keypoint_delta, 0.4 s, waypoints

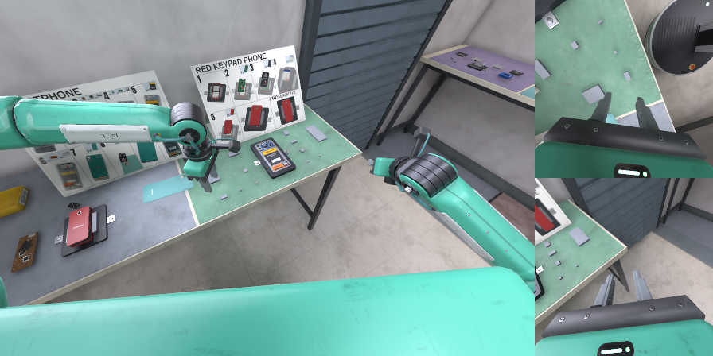R 352 449 408, 9 65 76, 99 -1 -11, 34. L -171 464 348, 0 100 1, -15 1 -99, 45. Base. Camera 1388, 0 79 61, 100 0 0

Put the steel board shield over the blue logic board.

R500500500 L418503456522499500478499499
